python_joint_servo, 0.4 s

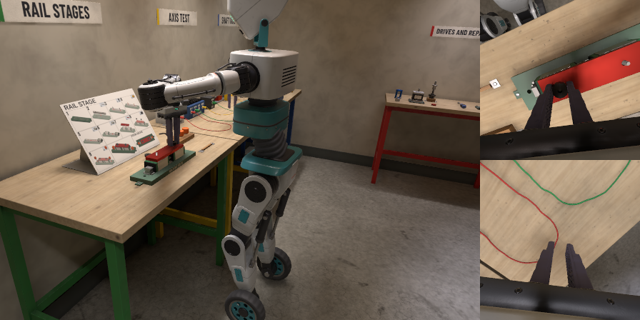R joints 97 78 -101 107 90 -86 -101, 404 -415 122, 0 0 -100, -77 -64 0, 22. L joints 76 60 -83 128 81 -90 59, 351 229 93, 0 0 -100, 15 99 0, 27. Torso joints 392. Base. Camera -499 1332 588, 40 -83 -38, -89 -45 5
right.servo_j([1.695, 1.363, -1.761, 1.866, 1.577, -1.500, -1.760])
right.gripper.move(0.022)
left.servo_j([1.319, 1.042, -1.451, 2.231, 1.409, -1.573, 1.034])
left.gripper.move(0.027)
torso.move(0.392)
base.move(0.000, 0.000, 0.000)

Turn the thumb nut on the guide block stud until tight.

right.servo_j([1.694, 1.363, -1.761, 1.866, 1.576, -1.499, -1.760])
left.servo_j([1.336, 1.045, -1.472, 2.233, 1.411, -1.560, 0.194])
left.gripper.move(0.000)
